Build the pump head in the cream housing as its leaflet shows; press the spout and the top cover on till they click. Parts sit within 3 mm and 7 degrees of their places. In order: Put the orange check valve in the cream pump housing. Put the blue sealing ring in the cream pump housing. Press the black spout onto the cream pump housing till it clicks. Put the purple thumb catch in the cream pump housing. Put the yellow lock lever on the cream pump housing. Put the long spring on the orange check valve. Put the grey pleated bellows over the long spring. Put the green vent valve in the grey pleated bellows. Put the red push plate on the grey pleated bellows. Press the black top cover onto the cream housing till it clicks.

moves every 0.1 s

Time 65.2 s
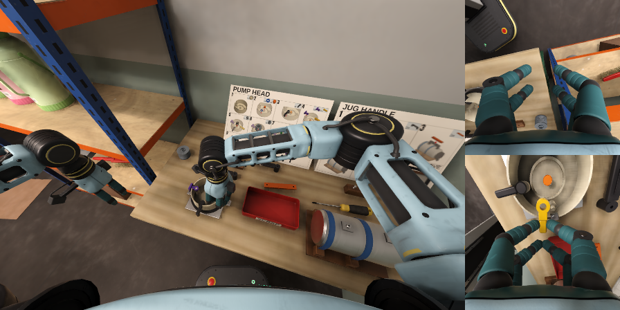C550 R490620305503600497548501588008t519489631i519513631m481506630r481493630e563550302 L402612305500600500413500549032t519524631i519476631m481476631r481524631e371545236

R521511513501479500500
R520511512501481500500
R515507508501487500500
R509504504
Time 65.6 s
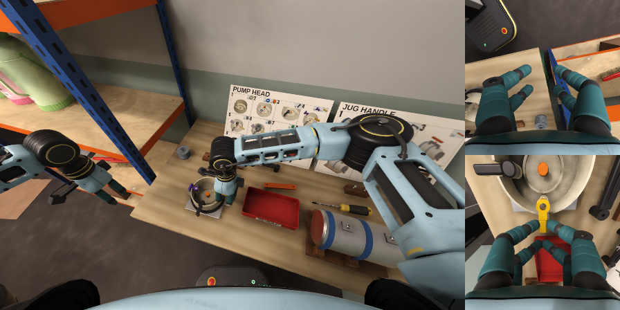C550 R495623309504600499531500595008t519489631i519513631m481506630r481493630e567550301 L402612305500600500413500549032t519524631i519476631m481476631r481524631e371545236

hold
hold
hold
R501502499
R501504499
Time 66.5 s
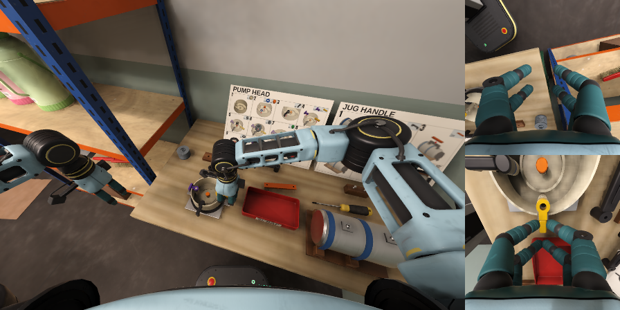C550 R496626309504600499530500596008t519489631i519513631m481506630r481493630e568552301 L402612305500600500413500549032t519524631i519476631m481476631r481524631e371545236

R502505499
hold
R502502500
R501501500
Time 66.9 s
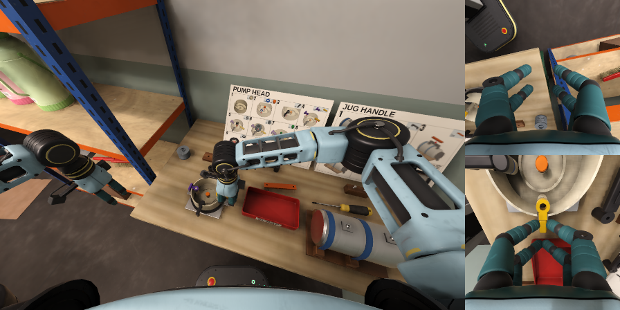C550 R496627309504600499530500596008t519489631i519513631m481506630r481493630e568552301 L402612305500600500413500549032t519524631i519476631m481476631r481524631e371545236

R500501500
R499501498
hold
R500500497
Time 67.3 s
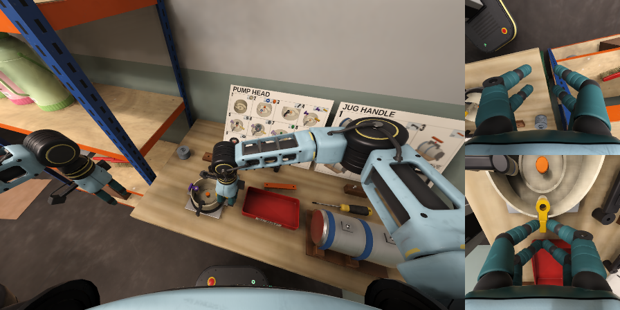C550 R496628309504600499530500596008t519489631i519513631m481506630r481493630e567553301 L402612305500600500413500549032t519524631i519476631m481476631r481524631e371545236

R502501498
R502501499
R502502500
R500502500
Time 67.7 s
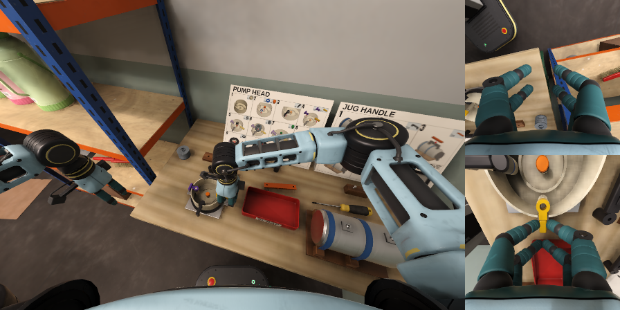C550 R496628309504600499530500596008t519489631i519513631m481506630r481493630e568553301 L402612305500600500413500549032t519524631i519476631m481476631r481524631e371545236

hold
hold
hold
hold
R501502499
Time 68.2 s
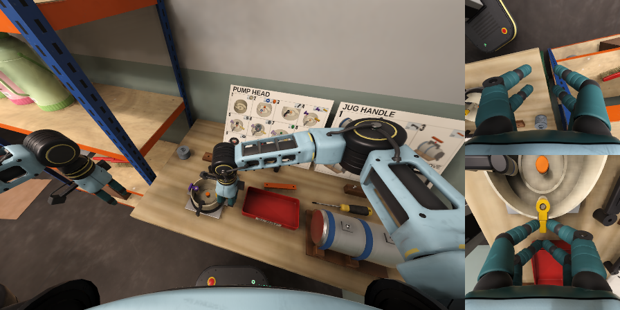C550 R496628309504600499530500596008t519489631i519513631m481506630r481493630e567553301 L402612305500600500413500549032t519524631i519476631m481476631r481524631e371545236

R502504499
hold
R503502499t500504499i500494498m500496499r500503499
Rt500501499i500498499m500499499r500501499
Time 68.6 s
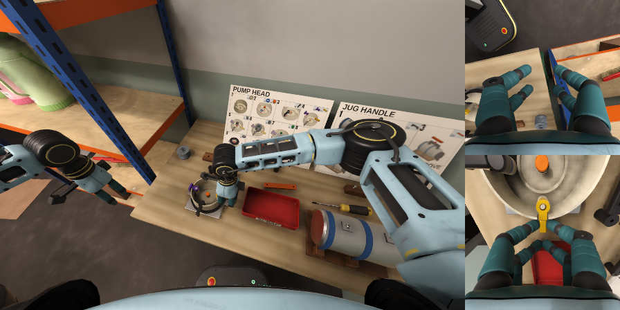C550 R496630309504600499530500596008t519489631i519513631m481506631r481493631e567553301 L402612305500600500413500549032t519524631i519476631m481476631r481524631e371545236

R502500498t500499500i500501500m500501500r500499500
Rt500497500i500503500m500503500r500497500
Rt500495500i500505500m500505500r500495500
Rt500494500i500506500m500509500r500492500
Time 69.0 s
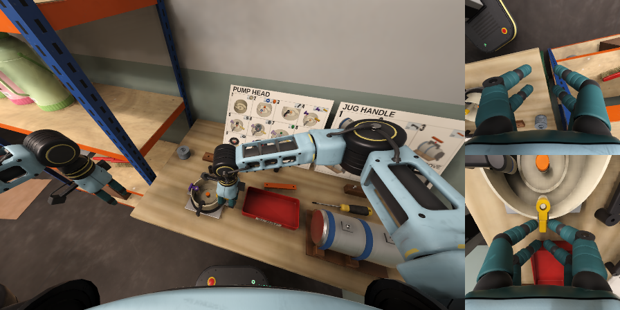C550 R496630309504600499530500596016t519485631i519517631m481510631r481490631e568554301 L402612305500600500413500549032t519524631i519476631m481476631r481524631e371545236

Rt500497500i500502500
Rr500495501
Ri500498500
Rr500498500
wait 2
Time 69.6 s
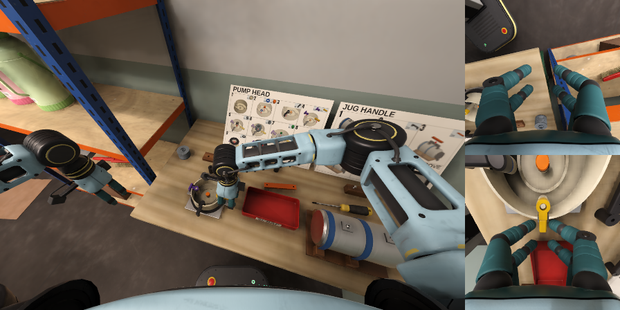C550 R496630309504600499530500596018t519483631i519517632m481516631r481483631e568554301 L402612305500600500413500549032t519524631i519476631m481476631r481524631e371545236

R501485499 L516500506501501500500
R504471500500501500500t500495499i500505499m500506500r500494500 L532501514502503499500
R514458501500506501500t500484499i500516499m500517500r500484500 L549503523503504498500
R527456503500512501500t500485500 L558504528504505498500
